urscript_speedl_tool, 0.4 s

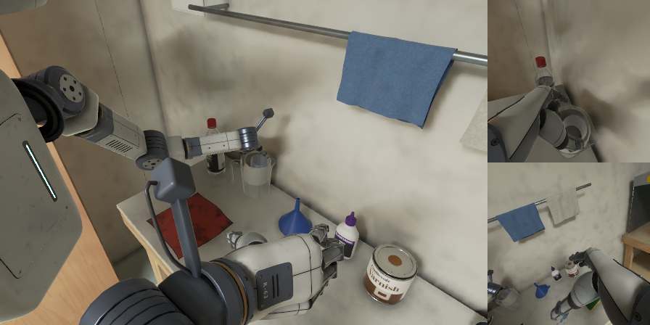R 37 303 251, 2 59 80, 100 -3 0, 96, tips 15 -12 123, 21 106 124, 4 106 125, -13 107 122, -28 104 102. L 31 583 871, 45 80 39, 64 1 -77, 55, tips 15 1 124, 15 -95 126, 6 -44 67, -10 -43 59, -22 -41 54. Camera 1659, -1 59 81, 100 2 0

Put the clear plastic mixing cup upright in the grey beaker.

speedl(in_tool([0.000, 0.000, 0.000, 0.00, 0.00, 0.00]), a=5) # right
rq_move(0) # right
set_thumb([0.000, 0.000, 0.000]) # right
set_index([0.000, 0.000, 0.000]) # right
set_middle([0.000, 0.000, 0.000]) # right
set_ring([0.000, 0.000, 0.000]) # right
set_little([0.000, 0.000, 0.000]) # right
speedl(in_tool([-0.002, 0.012, -0.179, 0.00, 0.00, 0.00]), a=5) # left
rq_move(108) # left
set_thumb([0.000, 0.000, 0.000]) # left
set_index([0.000, 0.003, 0.000]) # left
set_middle([0.000, 0.001, 0.012]) # left
set_ring([0.000, 0.007, 0.009]) # left
set_little([0.001, 0.001, 0.006]) # left
